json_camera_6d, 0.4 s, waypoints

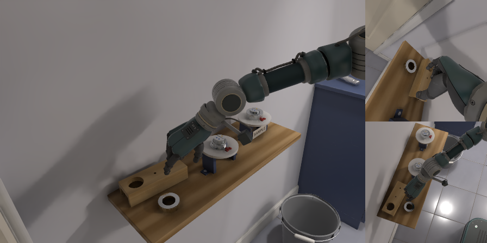R -2 114 747, -13 67 73, -86 29 -42, 50, tips 15 2 125, 15 91 126, 6 43 74, -10 41 66, -21 39 60. Camera 573, -7 -86 -50
{"arm": {"position": [-0.002, 0.114, 0.747], "rotation": [0.494, 0.682, -0.539, -0.860, 0.291, -0.420], "gripper": 0.050, "thumb": [0.015, 0.002, 0.125], "index": [0.015, 0.091, 0.126], "middle": [0.006, 0.043, 0.074], "ring": [-0.010, 0.041, 0.066], "little": [-0.021, 0.039, 0.060]}}

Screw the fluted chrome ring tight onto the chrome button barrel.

{"arm": {"position": [-0.036, 0.178, 0.736], "rotation": [0.801, 0.564, -0.200, -0.503, 0.454, -0.735], "gripper": 0.049, "thumb": [0.015, 0.002, 0.125], "index": [0.015, 0.091, 0.126], "middle": [0.006, 0.043, 0.073], "ring": [-0.010, 0.041, 0.066], "little": [-0.021, 0.039, 0.059]}}
